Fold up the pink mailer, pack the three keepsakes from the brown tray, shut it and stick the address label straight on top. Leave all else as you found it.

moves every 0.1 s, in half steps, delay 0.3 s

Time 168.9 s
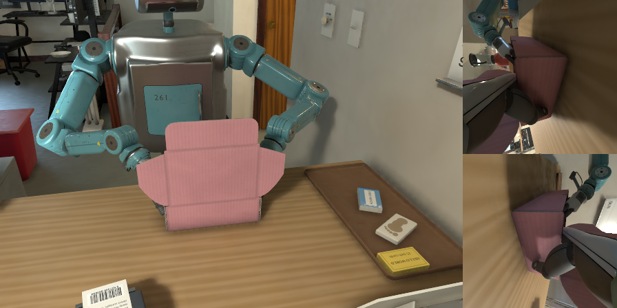C528 R456640436512571430599499517004t515540622i519558623m504559624e367618496 L514640447515571431598499520003t514460622i520442623m504441624e567600545

R443502526 L439502526
R448502525 L443502526
R468502518 L464502516
L485502507t504473486
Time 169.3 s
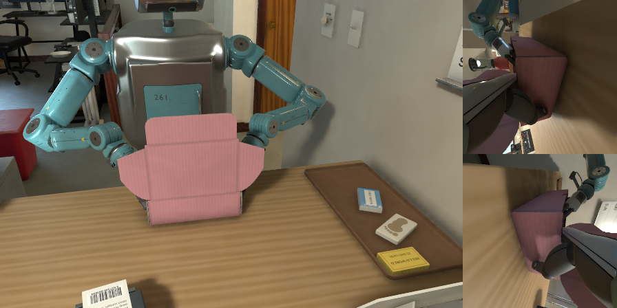C528 R444639441513571430599499517004t515540622i519558623m504559624e355617502 L501640452515570431598499520003t514460622i520442623m504441624e564604544

Lt503476488i501513495m501508496
Lt503474487i501513494
Lt504473486i500515494m501509496 B501500500
B509501499
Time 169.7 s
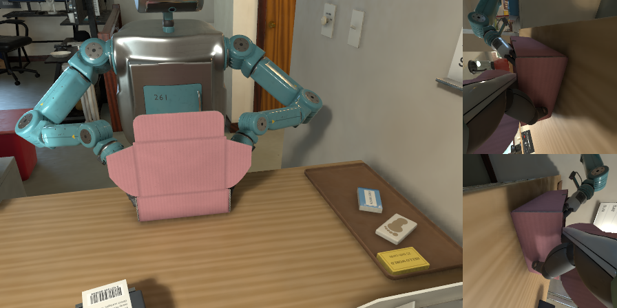C528 R438639444513571430599499517004t515540622i519558623m504559624e347616505 L496640455515570431598499520003t514460622i520442623m504441624e561608543

B524504498
Rt504527486m501492496 B539506497
B549507496
B551508495
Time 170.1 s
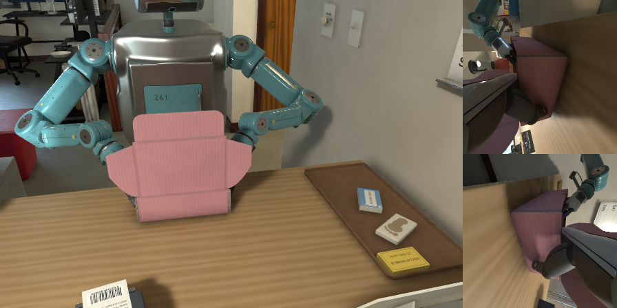C528 R438639442512570430599499517004t515540622i519558623m504559624e347616504 L496639453515570430598499520003t515460622i520442623m505441624e562608542

L498500499500500500500 B547507495
B536505497
B521503498
hold
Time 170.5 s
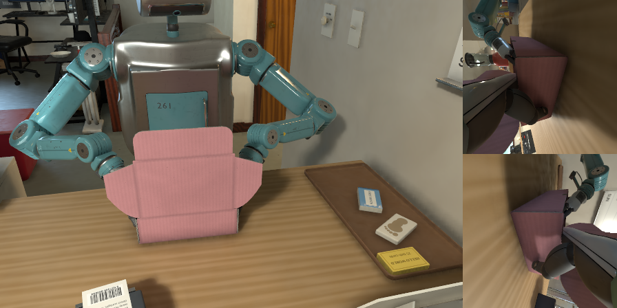C528 R444640421511571430599499515004t514540622i519558623m504559624e353616487 L501640432514571431598499519003t515460622i520442623m505441624e568608522

hold
hold
hold
hold
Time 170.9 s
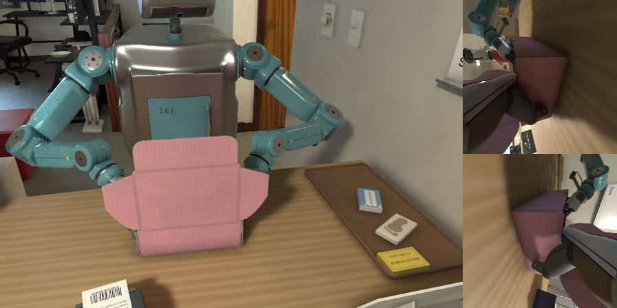C528 R445640414511571430599499515004t514540622i519558623m504559624e356616477 L503640424513571430598499518003t515460622i520442623m505441624e571608510

hold
R504504501 L497502501
R504508501 L497506501
R503512503 L497506501
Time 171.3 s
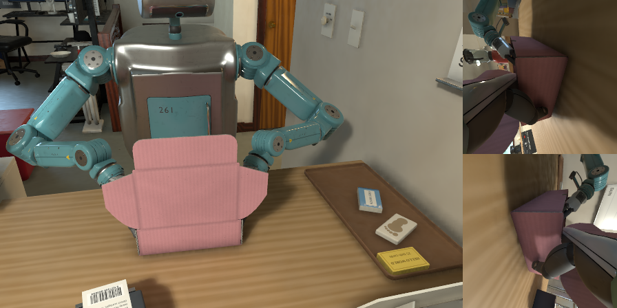C528 R445640414511571430599499515004t514540622i519558623m504559624e356616478 L503640424514570430598499518003t515460622i520442623m505441624e571608511

R501512503 L498506499
hold
hold
R504512501 L498504499t501486494i500508497m500504498
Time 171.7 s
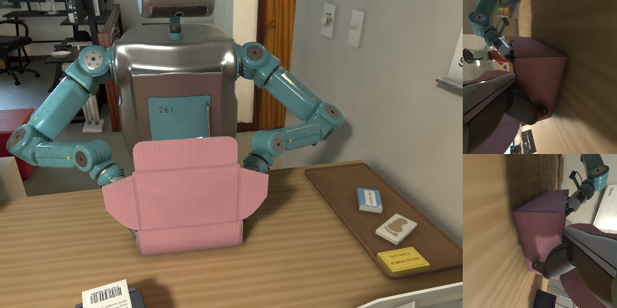C528 R445640414511570430599499515004t514540622i519558623m504559624e356616478 L503640424514571430598499519003t515460622i520442623m505441624e571608511

R504514501 L498502499t501500500i500501500m500501500
L498498499t500501500i500499500m500499500
L499490504t500501500i500498500m500498500
L497456520t500500499i500497500m500497500
R501514503 L494420536499498502500t500501499i500497500m500497500
L492408540502492505500t500511500i500490501m500491501
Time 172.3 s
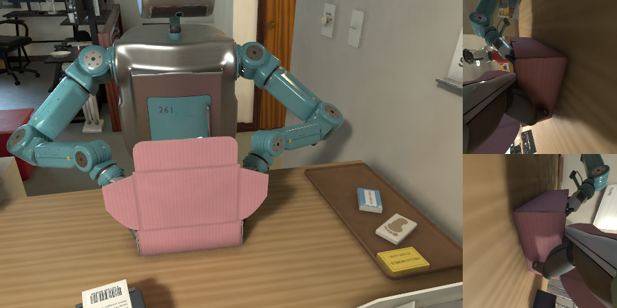C528 R445640414511570430599499515004t514540622i519558623m504559624e356616478 L503640424513571431598499518007t515463623i520441623m505441624e570608511

L491412531505484510500t500516501i500488502m500490501
L491420518508474520500i500491501m499492501
L491426507511466527500t500507501i500497501
L490430503513462530500t500501500m499498500
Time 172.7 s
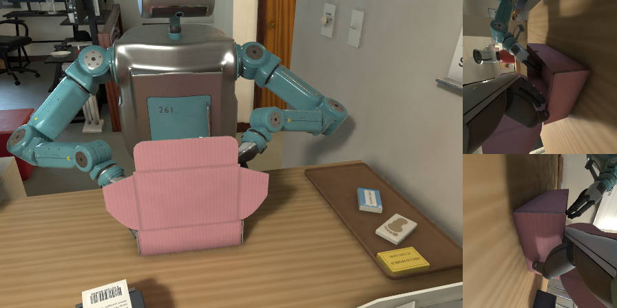C528 R446640414512570430599498515004t514540622i519558623m504560624e356616478 L501624431514571431598502522020t515469623i521434624m505434624e573604511

L489430500513460530500t501499500i501500500
L491432501512458532500
L491432501512458532500
L491432501510460531500
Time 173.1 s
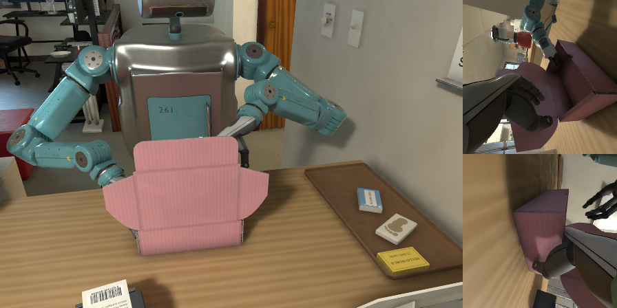C528 R446640414512570430599498515004t514540622i519558623m504560624e356616478 L499608434515579441587517546036t515479624i521428625m504428625e571603506

L492432499510460531500
L492432499513460530500
L492432499513460530500
L489434496513460530500e461452448
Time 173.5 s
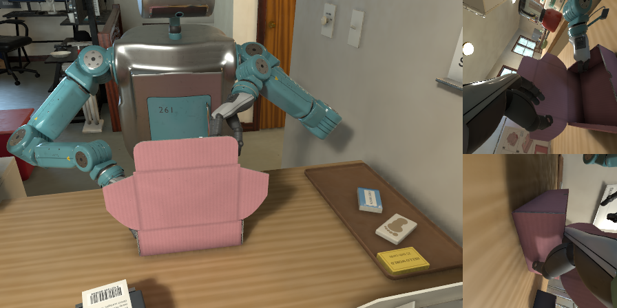C528 R446640414511570430599498515004t514540622i519558623m504560624e356616478 L497594435512587452563531571036t515479624i522428625m504428625e564601496

L488438487513460528500e472432454
L485446469513460522500e474418459
L482454449513462517500e470414464
L477462428513464511500e465408468
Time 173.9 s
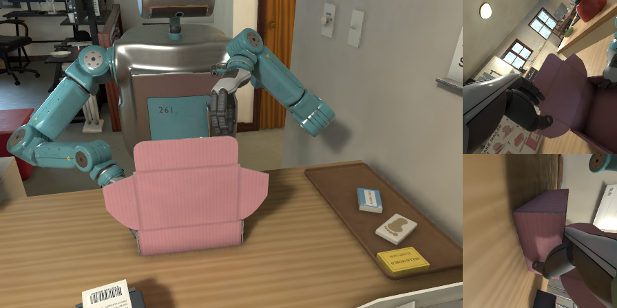C528 R446640414511570430599498515004t514540622i519558623m504560624e356616478 L495580435504593463532534589036t515479624i522428625m504428625e556593484

L474470412514466507500e457402472
L472472405514466507500e442414473
L475474410513468507500e433428478
L485484441508480503500e452456487
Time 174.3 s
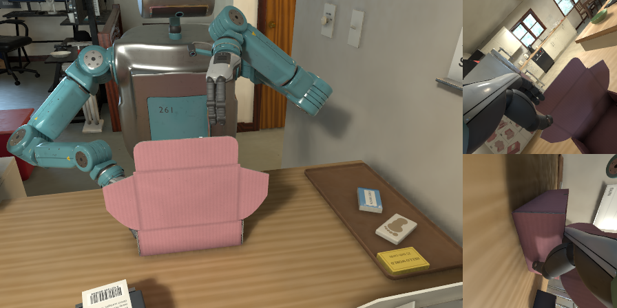C528 R446640414511570430599499515004t514540622i519558623m504560624e356616478 L491570423502597474502526597036t515479624i522428625m504428625e549574476

L495496477e482484496
hold
hold
L499528496499498502500t500499500i500501500m500502500
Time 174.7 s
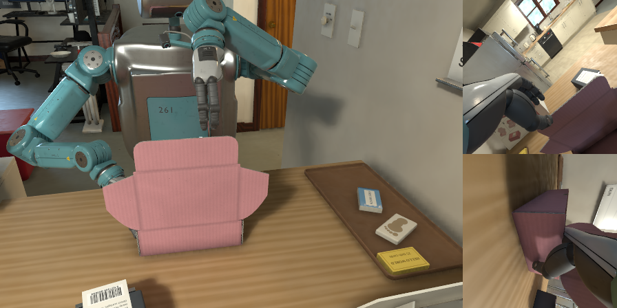C528 R446640414512570430599498515004t514540622i519558623m504560624e356616478 L486566409503599484483517597036t515479624i522428625m504428625e537559472

L499554496499494502500t500496500i500504500m500504500
L499560496
L501554498i500504500m500504500
L501552498t500498500i500504500m500504500
